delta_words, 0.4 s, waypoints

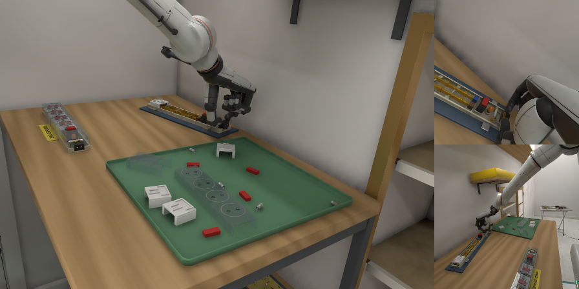R 45 334 960, 6 99 11, 69 -12 72, 6, tips 25 47 155, 25 85 157, 9 64 88, -14 61 80, -31 59 72. Camera 365, 3 38 92, 100 -8 0

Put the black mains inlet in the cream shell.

R down 4 tipnear 2 tipleft 2 close 6t502514493i503486493m500500500r500500499l501500500
